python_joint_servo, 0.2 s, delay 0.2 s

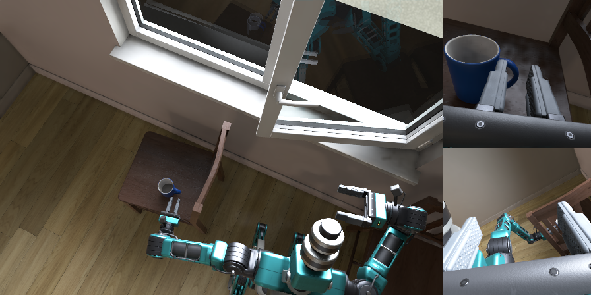R joints 86 24 -14 114 -71 76 38, 283 -37 1220, 1 99 -14, 91 -7 -41, 94. L joints 151 102 126 76 -95 -72 3, 255 570 568, 98 5 -21, 5 -100 -1, 27. Torso joints 8. Camera 0 280 2241, 33 8 -94, 26 -97 1
right.servo_j([1.509, 0.427, -0.249, 1.992, -1.233, 1.327, 0.669])
right.gripper.move(0.094)
left.servo_j([2.636, 1.778, 2.202, 1.335, -1.663, -1.255, 0.052])
left.gripper.move(0.027)
torso.move(0.008)

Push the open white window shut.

left.servo_j([2.451, 1.399, 2.074, 1.663, -1.440, -1.547, 0.055])
